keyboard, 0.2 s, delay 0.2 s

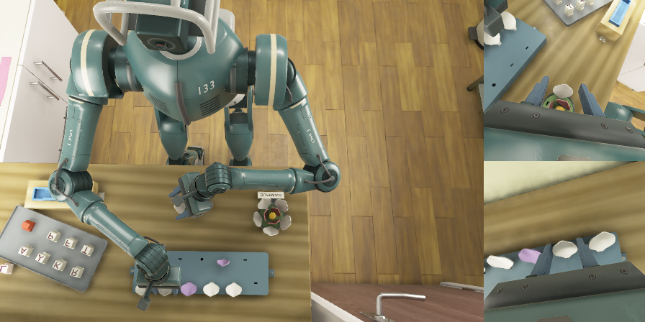R -217 1041 -108, -1 90 -43, -100 0 2, 45. L -185 984 128, -62 75 -23, -33 1 94, 58. Base. Camera 1087, 0 97 26, 100 0 0

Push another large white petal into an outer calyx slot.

R> d1 r25 w7 q2 x7 L> d30 f1 s27 i1 q12 l1
